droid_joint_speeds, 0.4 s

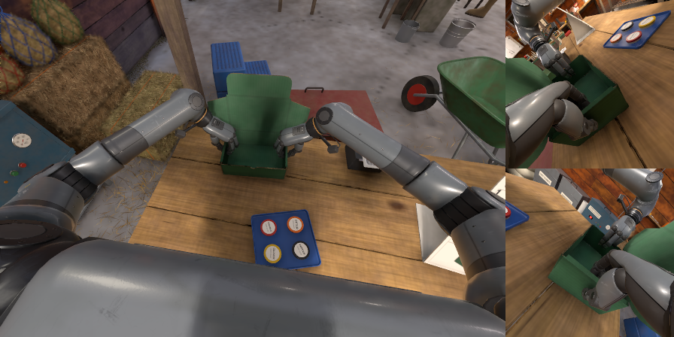R joints 42 41 -51 92 90 -60 -54, 539 -46 53, 2 9 -100, -7 99 9, 4, tips 18 37 121, 24 57 123, 6 57 122, -14 43 56. L joints 28 49 -35 96 88 -72 -60, 526 173 51, 0 -1 -100, 1 100 -1, 3, tips 17 -36 123, 24 -57 123, 6 -56 122, -14 -43 56. Torso joints 716. Base. Head 9 59. Camera 112 8 635, 51 8 -86, 15 -99 0

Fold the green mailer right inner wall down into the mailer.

[-0.01, 0.01, 0.00, 0.01, 0.00, 0.00, 0.00, 1.00, 0.002, 0.008, -0.005, 0.000, -0.003, -0.002, 0.000, -0.003, -0.003, 0.000, 0.000, -0.003, 0.03, 0.05, -0.02, 0.05, 0.04, 0.01, 0.04, 0.99, -0.009, 0.073, 0.031, 0.003, -0.043, 0.017, 0.000, -0.028, 0.012, 0.000, 0.000, 0.000, 0.000, 0.000, 0.000, 0.002, 0.00, 0.00]
